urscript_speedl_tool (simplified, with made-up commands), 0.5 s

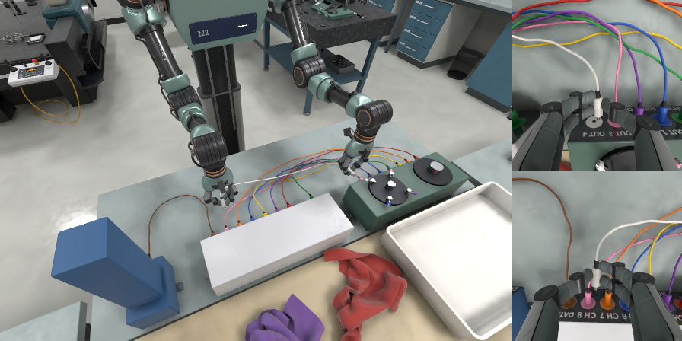R -125 618 403, -1 100 0, 89 0 45, 6, tips 0 -13 145, 12 10 146, -12 10 146. L 317 632 535, 0 100 0, 96 0 29, 6, tips 0 14 144, 12 -9 146, -12 -9 146. Base. Camera 1571, -2 76 65, 100 3 0

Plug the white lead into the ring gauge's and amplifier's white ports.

right: speedl(in_tool([-0.052, 0.028, -0.004, 0.00, 0.00, 0.00]), a=5)
right: rq_move(255)
right: set_thumb([0.000, -0.009, 0.006])
right: set_index([0.000, 0.006, 0.004])
right: set_middle([0.000, 0.007, 0.004])
left: speedl(in_tool([-0.025, 0.002, 0.054, 0.00, 0.00, 0.00]), a=5)
left: rq_move(255)
left: set_thumb([0.000, 0.009, 0.006])
left: set_index([0.000, -0.006, 0.004])
left: set_middle([0.000, -0.006, 0.004])
set_base([0.000, 0.000, 0.000])
